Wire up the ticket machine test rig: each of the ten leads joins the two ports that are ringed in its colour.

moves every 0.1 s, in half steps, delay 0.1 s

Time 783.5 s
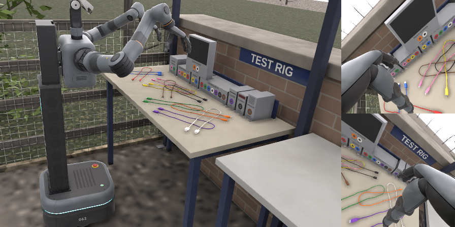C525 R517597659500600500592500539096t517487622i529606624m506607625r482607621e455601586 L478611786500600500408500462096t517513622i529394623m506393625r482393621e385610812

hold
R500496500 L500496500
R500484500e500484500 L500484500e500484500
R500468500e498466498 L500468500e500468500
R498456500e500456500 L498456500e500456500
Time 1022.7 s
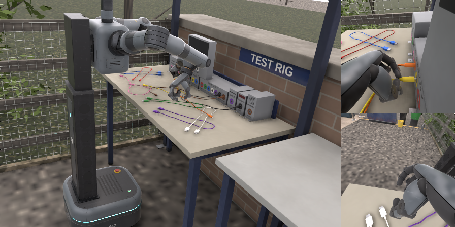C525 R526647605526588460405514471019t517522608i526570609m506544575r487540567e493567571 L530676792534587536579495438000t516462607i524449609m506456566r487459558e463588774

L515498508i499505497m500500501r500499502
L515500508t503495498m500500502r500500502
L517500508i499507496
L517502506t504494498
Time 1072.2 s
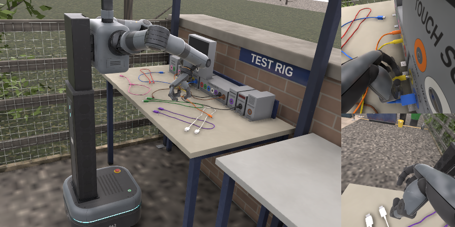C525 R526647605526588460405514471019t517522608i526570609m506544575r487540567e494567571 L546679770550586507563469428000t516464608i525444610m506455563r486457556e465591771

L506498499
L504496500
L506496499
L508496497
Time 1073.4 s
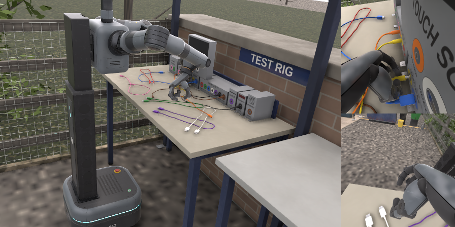C525 R526647605526588460405514471019t517522608i526570609m506544575r487540567e494567571 L547680771550586507563469428000t515463608i525444610m506455563r486457556e465591770

hold
L508494501
L508492503
L510494501
L510496497
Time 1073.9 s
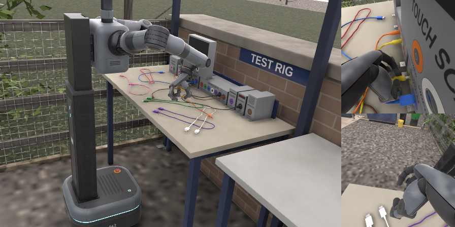C525 R526647605526588460405514471019t517522608i526570609m506544575r487540567e494567571 L547679771550586507563470428000t515463608i525444610m506455563r486457556e465591770

L510500497
L512506497
L510506499
L508502501
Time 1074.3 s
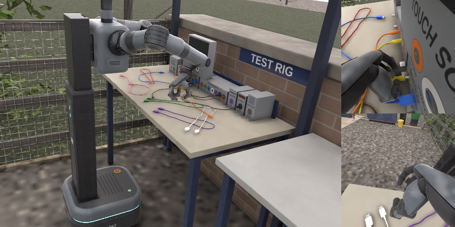C525 R525647605526588460405514471019t517522608i526570609m506544575r487540567e494566571 L547680771550586507563469428000t515463607i525444610m506455563r486457556e465591770

L508498501
L508496499
hold
L510496499
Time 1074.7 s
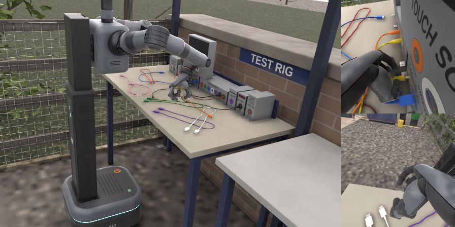C525 R526647605526588460405514471019t517522608i526570609m506544575r487540567e494567571 L547680771550586507563469428000t515463607i525444610m506455563r486457556e465591770

hold
hold
L510488497t506490495i499514491
L512478497
L515474496
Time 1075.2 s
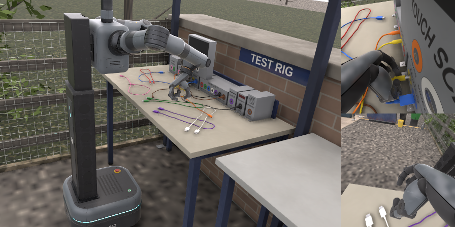C525 R526647605526588460405514471019t517522608i526570609m506544575r487540567e494567571 L547678771550586507563470428000t514463607i525444610m506455563r486457556e465590770

L515476494500500498500
L513484491
L513490493
L510496499
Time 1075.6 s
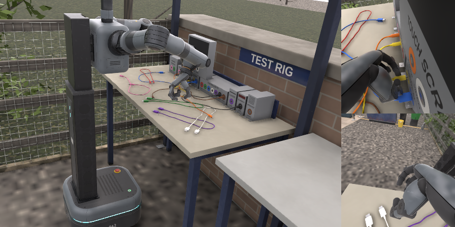C525 R526647605526588460405514471019t517522608i526570609m506544575r487540567e494567571 L548675770550586507563469429000t516463608i525443610m506455563r486457556e466589770

L508500503502502498500
L508498505
L508494505
L510492503502500498500
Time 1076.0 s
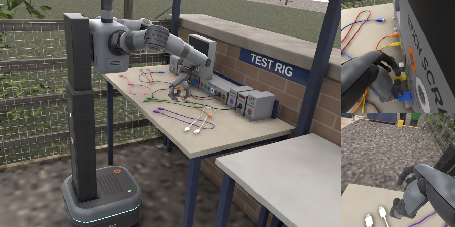C525 R526647605526588460405514471019t517522608i526570609m506544575r487540567e494567571 L548675770551586507562469428000t516464608i525443610m506455563r486457556e465589770

L512492501
hold
L512496501
L514498504
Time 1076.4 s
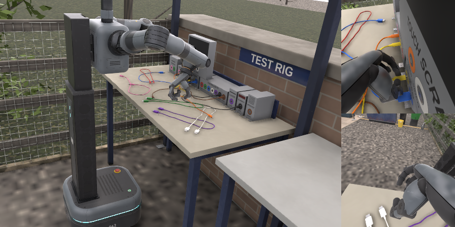C525 R525647605526588460405514471019t517522608i526570609m506544575r487540567e494567571 L548675770551586508563469428000t516464608i525443610m506455563r486457556e466589770

L516496504
L516496504500502498500
L514496504
L516496504502500496500
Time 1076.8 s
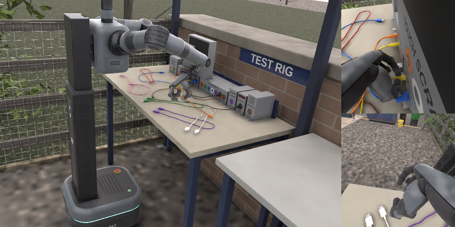C525 R525647605526588460405514471019t517522608i526570609m506544575r487540567e494567571 L549675771551585508562469428000t516464608i525443610m506455563r486457556e466589770

hold
L516498504
hold
L516498504
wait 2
L510498501
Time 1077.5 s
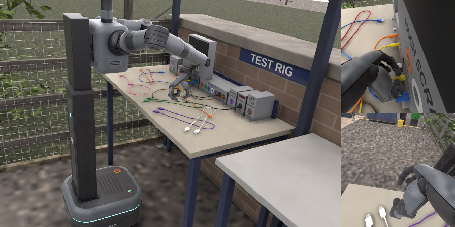C525 R525647605526588460405514471019t517522608i526570609m506544575r487540567e494567571 L549675771552585509563469428000t516463607i525443610m506455563r486457556e466589769

L504498498
L500498496500502500500
L499498494t503492496i499512492
Lt501497499i500504498
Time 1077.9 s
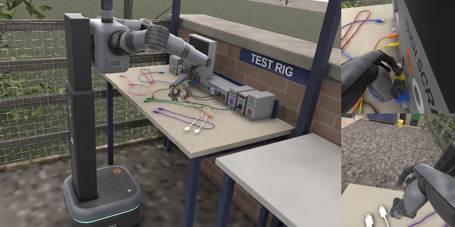C525 R526647605526588460405514471019t517522608i526570609m506544575r487540567e494567571 L549675771552585509562469428000t516464608i525443610m506455563r486457556e466589770

Lt499500500i500499500
L501498494t499501500i500499500
Lt499502500i500498500
Lt500503500i500498500
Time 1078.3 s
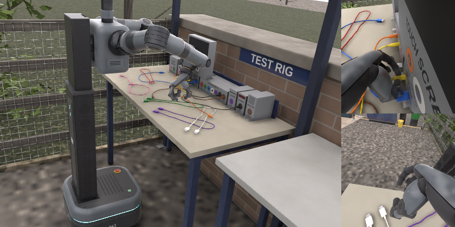C525 R526647605526588460405514471019t517522608i526570609m506544575r487540567e494567571 L549675770552585509562469428000t516464608i525441611m506455563r486457556e466588770

Lt500506500i500495499m500500502r500501502
Lt501504500i500496498m500501505r500501505
Lm500500506r500501505
Lt501501500i500500499m500500506r500501505
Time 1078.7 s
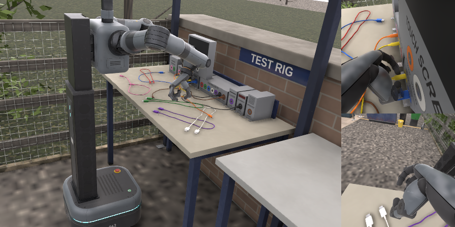C525 R526647605525588460405514471019t517522608i526570609m506544575r487540567e494567571 L549675770552585508562469428007t516469608i525436609m506456567r487458559e466589770

Li500501500m500500506r500501505
Lt501500500m500501505r500501505
Li500501500
hold
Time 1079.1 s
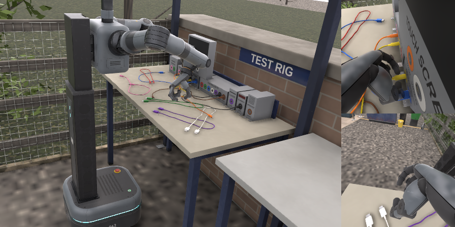C525 R526647605526588460405514471019t517522608i526570609m506544575r487540567e494567571 L549675770552585509562469428007t517470608i525437609m506456574r487459566e466589770

L498496500
L492482499
L480468498500496500500t500503500i500497500
L458458499500484500500t500508500i501492500
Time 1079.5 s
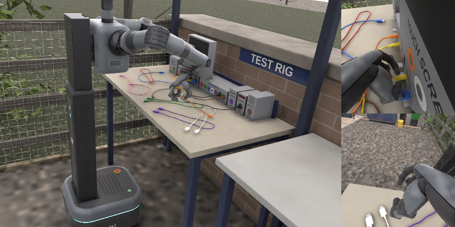C525 R526647605525588460405514471019t517522608i526570609m506544575r487540567e494567571 L548672770553585509562469428007t517470608i525437609m506456574r487459566e464586772

L435454505502474502500
L414456511502466504500
L402464515502462504500t500502500
L395472519502462504500
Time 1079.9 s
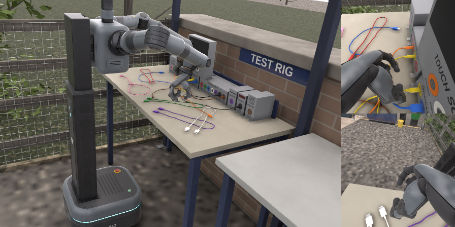C525 R526647605525588460405514471019t517522608i526570609m506544575r487540567e494567571 L532662771549585520576470442018t517477608i526430609m506456574r487459566e457578780

L395476523502464504500
L395478525502464504500
L393480524501464506500e444474534
L393482524501464506500
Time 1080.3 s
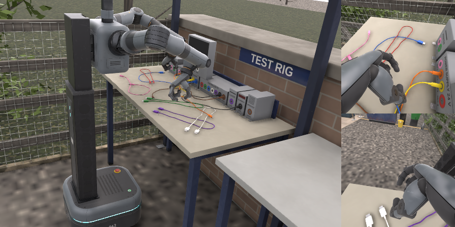C525 R526647605525588460405514471019t517522608i526570609m506544575r487540567e494567571 L509657777540586533589473464018t517478608i526429609m506456574r487459566e445572788

L392484526501464506500
L392484526501464506500
L392486526499464506500
L390486528499464506500
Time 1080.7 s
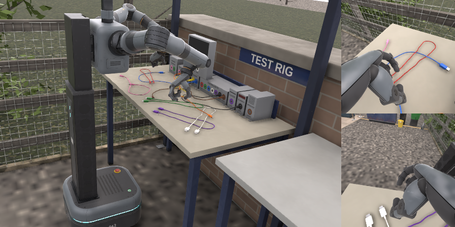C525 R526647605525588460405514471019t517522608i526570609m506544575r487540567e494567571 L485653782527586543596476488018t517478608i526429609m506456574r487459566e429569795

L390488528500464504500
L392488528500464504500
L394488529499464506500
L394488531499464506500
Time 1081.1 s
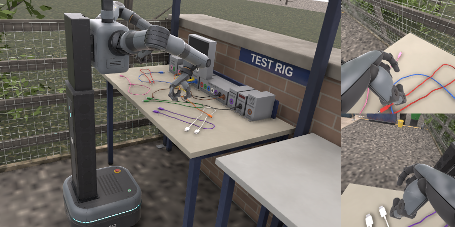C525 R526647605525588460405514471019t517522608i526570609m506544575r487540567e494567571 L464651788514587547597478511018t517478608i526429609m506456574r487459566e414568798

L394490529499462506500
L396490529497460506500
L402490528497462506500
L417492525500464504500
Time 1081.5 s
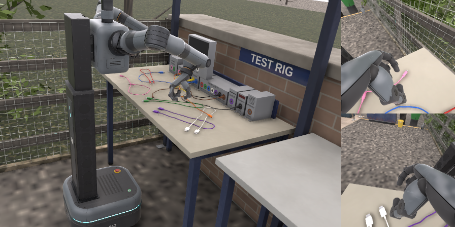C525 R526647605525588460405514471019t517522608i526570609m506544575r487540567e494567571 L440648794497588548591482538018t517478608i526429609m506456574r487459566e392567796

L432494519500468504500
L452496513498476504500
L471498509500484502500
L487500505500492502500
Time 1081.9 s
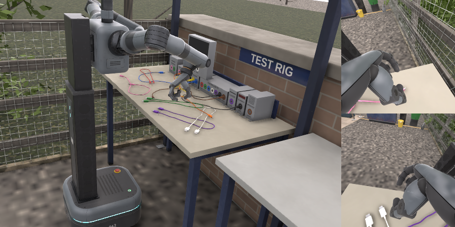C525 R526647605526588460405514471019t517522608i526570609m506544575r487540567e494567571 L424647798484588544580485559018t517478608i526429609m506456574r487459566e377566791

L498500502
hold
hold
B500500501
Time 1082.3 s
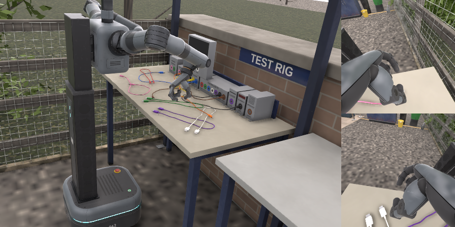C525 R526647605526588460405514471019t517522608i526570609m506544575r487540567e494567571 L423647798482588543578485561018t517478608i526429609m506456574r487459566e376566791

B500500508
B500500520
L498500502 B500500536
B500500550
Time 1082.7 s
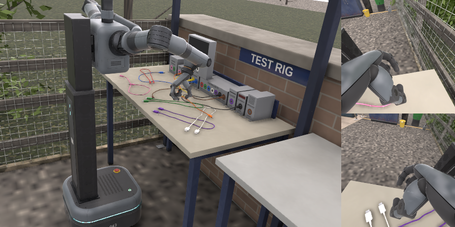C525 R529647611528588462407514466019t517522608i526570609m506544575r487540567e499567576 L416646799480588543574485565018t517478608i526429609m506456574r487459566e370566789

R500498504 L496502502 B500500560
B500500567
B500500571
R500500500 B500500572
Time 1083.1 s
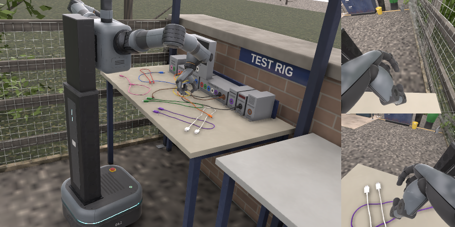C525 R538647635535588468416514448019t517522608i526570609m506544575r487540567e516567595 L390647797472588538560485579018t517478608i526429609m506456574r487459566e347566778

B500500571
B500500566
B500500559
B500500548
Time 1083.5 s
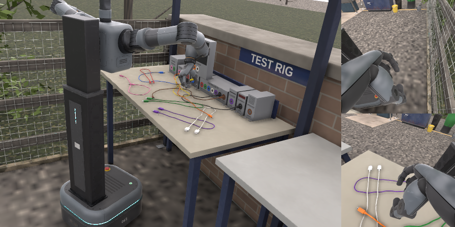C525 R542647659540588475427514434019t517522608i526570609m506544575r487540567e526567612 L367647791466588532545485588018t517478608i526429609m506456574r487459566e330566766

B500500535
L502498498 B500500521
R500502496
L504498500
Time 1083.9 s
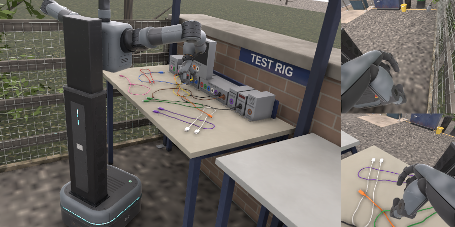C525 R543647671542588478433514427019t517522608i526570609m506544575r487540567e532567626 L355647786463588529536485592018t517478608i526429609m506456574r487459566e319566756

hold
hold
R500498500
hold
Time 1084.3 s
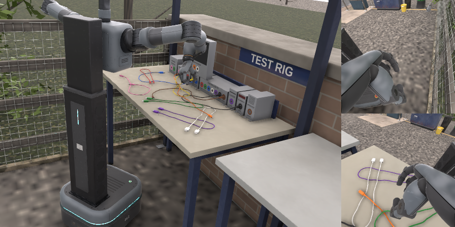C525 R543647671542588478433514427019t517522608i526570609m506544575r487540567e532567626 L356647786463588529536485592018t517478608i526429609m506456574r487459566e320566756

hold
R498500502
R490502517500506500500t500501500
R480504536500512500500t501504499i500497499m500500498r500500499
R465506559502518498500t500502500i500498500m500500499r500501500
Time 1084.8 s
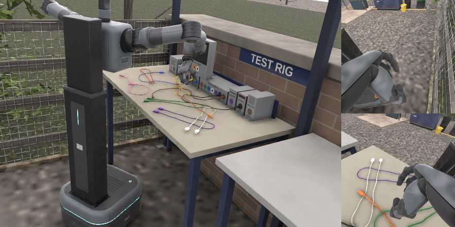C525 R542647672542588478432514428018t517522608i526570609m506544575r487540567e533567627 L356647786463588529536485592018t517478608i526429609m506456574r487459566e320566756

R453508579502524498500t500502500i500498500
R446510593502526498500t500506499i499494499m500500498r500500498
R443510598502526498500t500499500i500500501m500500501r500499500
R441512600502524500500t501503499i500496499m500500499r500500499
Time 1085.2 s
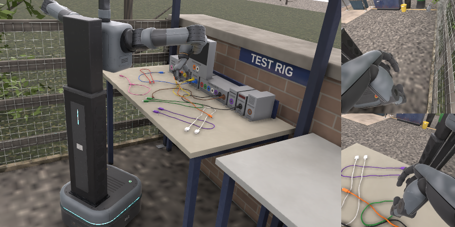C525 R530649691538588471420516443011t517527607i526565608m506544573r487541566e541576646 L356647786463588529536485592018t517478608i526429609m506456574r487459566e320566756

R439512600502522500500t500498501i500502501m500500502r500500501e514530596
R439514600504522498500r500500501e506528595
R439514600504524498500
R439516598502524498500
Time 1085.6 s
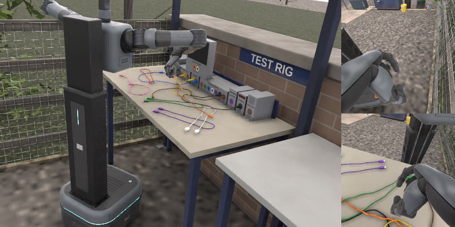C525 R518652710534588467412517456012t518526607i526566609m506543575r487540566e543581662 L356647786463588529536485592018t517478608i526429609m506456574r487459566e320566756

R441518600502522498500
R441518600504522498500
R441520600504522498500
R441522600504522498500
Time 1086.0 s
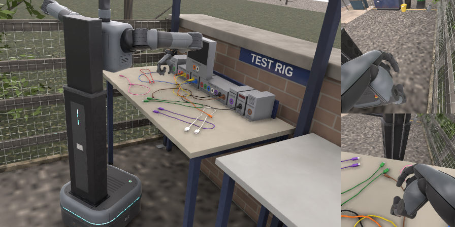C525 R505655732529588462406519472013t517525608i526567609m506544575r487540567e539589682 L356647786463588529536485592018t517478608i526429609m506456574r487459566e320566756

R441522598504522498500
R441526598502524498500
R443530598502524496500
R445536597504524496500
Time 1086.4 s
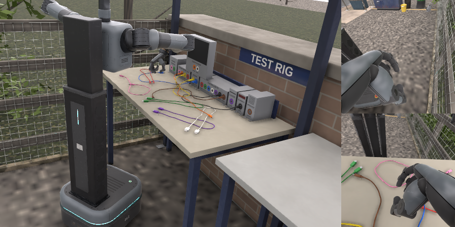C525 R491660754522588458403520490013t517525608i526567609m506544575r487540567e530596701 L356647786463588529536485592018t517478608i526429609m506456574r487459566e320566756

R448542589504526496500
R458550572504522498500
R472554553502518498500
R487550529502510498500
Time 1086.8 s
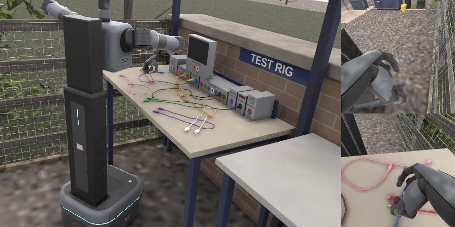C525 R478671774515588455403522509013t517525608i526567609m506544575r487540567e512604717 L356647786463588529536485592018t517478608i526429609m506456574r487459566e320566756

R497540510
R502522502
R504508500
hold
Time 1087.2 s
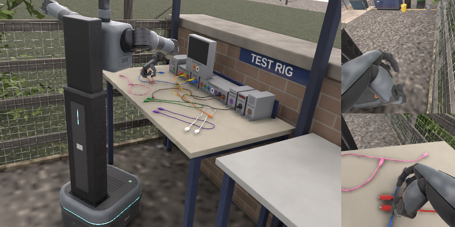C525 R477677777515588455403522512013t517525608i526567609m506544575r487540567e509607718 L356647786463588529536485592018t517478608i526429609m506456574r487459566e320566756

hold
R503498492502500500500t500502500i500498500
R506498483504500500500t500503499i500497499m500500499
R509498471508500501500t500502500i500499500
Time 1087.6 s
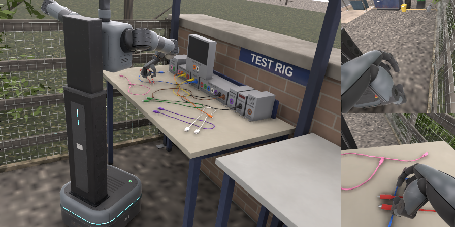C525 R477677776515588455403522512013t517526608i526567609m506544575r487540567e510607717 L356647786463588529536485592018t517478608i526429609m506456574r487459566e320566756

R510500463510500503500t500502499i500498499r500500499
R513504459510498503500t500500501i500500501r500501500
R513510457510498503500m500500501r500500501
R510512463510500503500t500499500r500500501
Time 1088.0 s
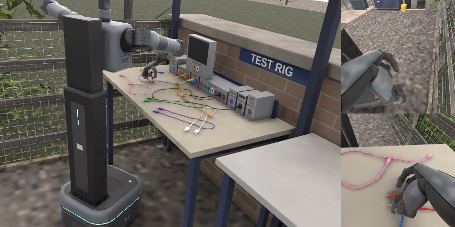C525 R480678769514591462403520513009t518528607i526564608m506544574r487540566e520606709 L356647786463588529536485592018t517478608i526429609m506456574r487459566e320566756

R507512469508500503500
R506510479
R505508487502500500500
R503504494502500500500
